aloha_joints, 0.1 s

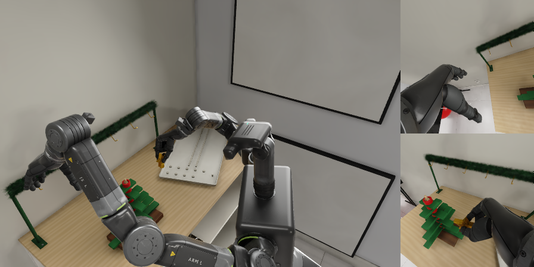R joints 90 59 -45 127 78 -88 91, 445 -168 281, 13 56 -82, 97 -25 -1, 1, tips 15 35 124, 16 57 126, 6 45 63, -10 42 56, -22 42 51. L joints 125 15 -47 43 52 -110 18, 595 202 478, 0 0 -100, -100 0 0, 96, tips 15 12 123, 21 -106 124, 4 -106 125, -13 -107 122, -28 -104 102. Torso joints 216. Base. Camera 90 654 1031, 18 -79 -58, -98 -21 -2
[2.183, 0.258, -0.816, 0.750, 0.913, -1.917, 0.316, 1.00, 0.015, 0.012, 0.123, 0.021, -0.106, 0.124, 0.004, -0.106, 0.125, -0.013, -0.107, 0.122, -0.028, -0.104, 0.102, 1.578, 1.027, -0.786, 2.216, 1.363, -1.531, 1.581, 0.01, 0.015, 0.035, 0.124, 0.016, 0.057, 0.126, 0.006, 0.045, 0.063, -0.010, 0.042, 0.056, -0.022, 0.042, 0.051, 0.216, 0.000, 0.000, 0.000]

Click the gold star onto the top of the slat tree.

[2.184, 0.258, -0.816, 0.751, 0.914, -1.918, 0.317, 1.00, 0.015, 0.012, 0.123, 0.021, -0.106, 0.124, 0.004, -0.106, 0.125, -0.013, -0.107, 0.122, -0.028, -0.104, 0.102, 1.696, 0.808, -0.862, 2.099, 1.266, -1.649, 1.687, 0.00, 0.016, 0.048, 0.120, 0.018, 0.045, 0.121, 0.006, 0.045, 0.063, -0.011, 0.042, 0.056, -0.022, 0.042, 0.051, 0.216, 0.000, 0.000, 0.000]
